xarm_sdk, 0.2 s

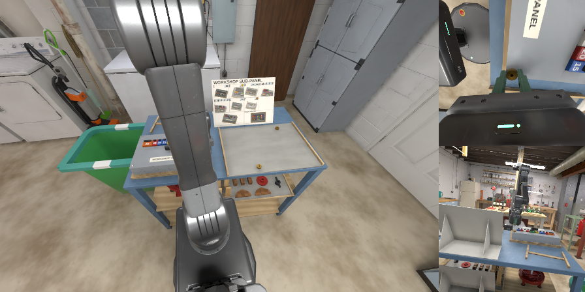R 365 -25 97, 0 0 -100, 99 14 0, 24. Camera -92 -14 667, 66 -12 -74, -18 -98 0
arm.set_servo_cartesian([364.9, -24.9, 96.9, -179.8, 0.0, 98.0])
arm.set_gripper_position(189)

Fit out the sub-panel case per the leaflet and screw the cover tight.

arm.set_servo_cartesian([365.2, -25.6, 97.6, -179.8, 0.0, 69.0])
arm.set_gripper_position(112)
